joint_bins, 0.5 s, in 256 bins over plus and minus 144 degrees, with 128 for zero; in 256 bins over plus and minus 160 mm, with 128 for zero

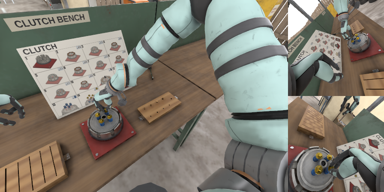R joints 128 45 -139 110 9 1 113, 478 -74 128, 0 0 -100, 55 84 0, 6, tips 12 29 104, 21 45 105, 4 49 105. L joints 64 70 -42 113 111 -78 26, 477 175 221, 0 -1 -100, -61 79 -1, 5, tips 13 -27 105, 13 -52 106, 6 -37 62. Torso joints 270. Base. Head -29 41. Camera 117 -41 550, 60 -37 -71, -48 -87 5

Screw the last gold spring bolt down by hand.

131 118 134 132 184 85 153 0 128 128 128 128 128 128 128 128 128 128 128 128 128 128 128 128 16 128 128 128 128 128 128 128 128 128 129 128 128 128 128 128
